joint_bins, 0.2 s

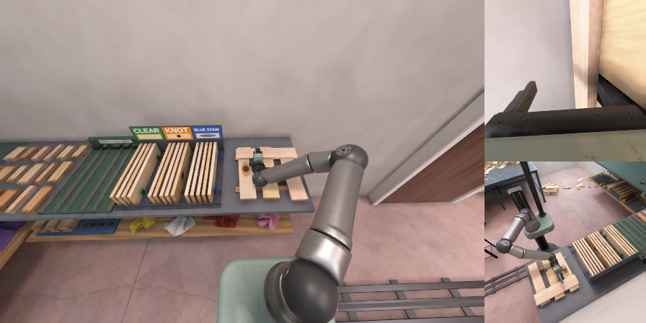R joints 37 75 51 117 -5 -73 40, 678 48 75, 98 0 -18, -18 0 -98, 96. Torso joints 579. Base. Camera 11 147 739, 67 -2 -74, -3 -100 0

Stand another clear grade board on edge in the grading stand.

128 128 128 128 128 128 128 130 128 128 128 128
